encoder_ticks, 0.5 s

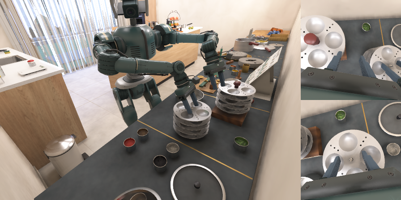R joints 92 19 -104 94 -115 63 67, 539 -5 924, 45 14 -88, 29 -96 0, 64. L joints 85 45 -84 105 -116 77 58, 549 178 983, 47 -4 -88, -7 -100 1, 52. Torso joints 397. Base. Camera 925 -500 1350, -72 46 -52, 58 81 -7
3096,2259,863,3114,738,2768,2815,64,3011,2560,1092,3240,726,2927,2705,52,397,0,0,2048

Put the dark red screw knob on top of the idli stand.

3124,2274,883,3146,763,2797,2814,64,3043,2603,1121,3225,779,2944,2636,52,397,0,0,2048
